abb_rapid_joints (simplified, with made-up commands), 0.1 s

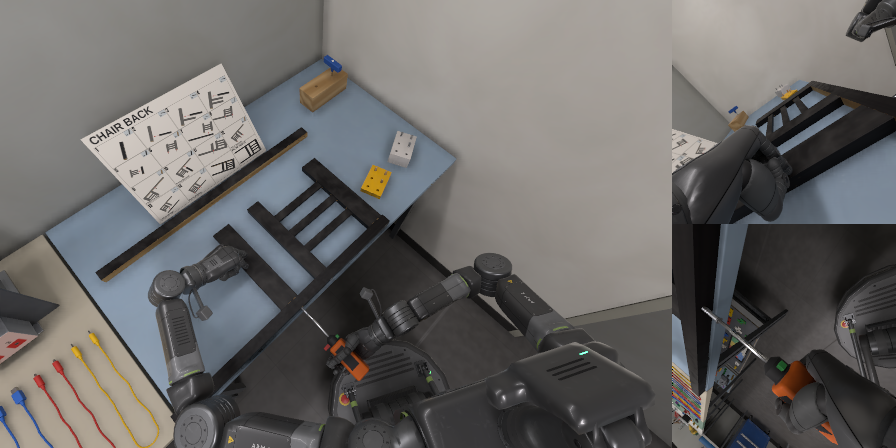R joints 63 8 -92 112 -119 42 -19, 217 241 11, -40 91 1, 15 7 -99, 0, tips 13 37 121, 17 57 122, 5 44 120, -12 53 121, -31 55 108. L joints 55 64 -41 63 128 -74 -75, 527 416 33, 13 -35 -93, -48 80 -37, 0, tips 21 -44 80, 17 -50 125, 6 -43 75, -10 -40 66, -22 -39 60. Torso joints 201. Base. Camera 203 295 930, 39 -17 -90, -27 -96 7
T_ROB_R: MoveAbsJ [63.1,8.0,-91.8,111.6,-118.7,42.5,-18.6], v10, fine, tool0;
T_ROB_R: g_MoveTo 0.0;
T_ROB_R: Set_thumb [13.2,36.9,121.0];
T_ROB_R: Set_index [16.7,56.8,121.9];
T_ROB_R: Set_middle [5.0,44.2,119.8];
T_ROB_R: Set_ring [-12.2,53.4,121.2];
T_ROB_R: Set_little [-30.7,55.3,107.9];
T_ROB_L: MoveAbsJ [54.8,64.1,-40.9,63.3,127.7,-74.2,-75.1], v10, fine, tool0;
T_ROB_L: g_MoveTo 0.0;
T_ROB_L: Set_thumb [20.7,-44.2,80.1];
T_ROB_L: Set_index [16.9,-49.8,125.0];
T_ROB_L: Set_middle [5.9,-43.4,74.8];
T_ROB_L: Set_ring [-10.1,-39.9,65.8];
T_ROB_L: Set_little [-22.2,-38.8,59.8];
Set_torso [201.3];
Set_base [0.0,0.0,0.0];

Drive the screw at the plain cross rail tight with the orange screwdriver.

T_ROB_R: MoveAbsJ [64.1,7.6,-91.6,110.7,-116.7,42.5,-19.9], v40, fine, tool0;
T_ROB_R: Set_thumb [11.4,67.3,106.8];
T_ROB_R: Set_index [19.7,38.4,115.0];
T_ROB_R: Set_middle [5.1,42.9,118.8];
T_ROB_R: Set_little [-26.8,50.3,106.6];
T_ROB_L: MoveAbsJ [53.6,63.1,-42.2,62.8,126.3,-73.8,-75.9], v200, fine, tool0;
T_ROB_L: Set_thumb [20.7,-44.3,79.9];
T_ROB_L: Set_index [17.0,-49.8,124.7];
T_ROB_L: Set_middle [5.9,-43.0,74.4];
T_ROB_L: Set_ring [-10.2,-39.9,65.7];
T_ROB_L: Set_little [-22.1,-38.9,59.7];
Set_torso [200.2];
